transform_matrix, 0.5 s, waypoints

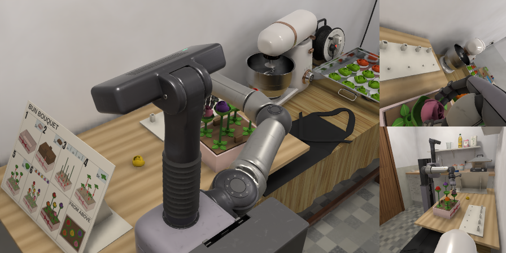R 520 -510 293, 0 -1 -100, 39 -92 1, 33, tips 13 11 105, 20 57 105, 5 56 105, -9 35 50. Base. Camera -409 389 1167, 60 -53 -59, -65 -76 2
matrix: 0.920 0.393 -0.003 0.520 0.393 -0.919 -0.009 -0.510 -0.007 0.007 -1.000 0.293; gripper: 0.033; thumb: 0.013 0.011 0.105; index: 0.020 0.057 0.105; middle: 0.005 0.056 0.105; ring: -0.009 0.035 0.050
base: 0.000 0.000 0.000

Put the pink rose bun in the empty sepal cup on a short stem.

matrix: 0.920 0.393 -0.003 0.520 0.393 -0.920 -0.008 -0.510 -0.006 0.006 -1.000 0.279; gripper: 0.018; thumb: 0.012 0.016 0.105; index: 0.019 0.056 0.105; middle: 0.005 0.053 0.104; ring: -0.009 0.035 0.051
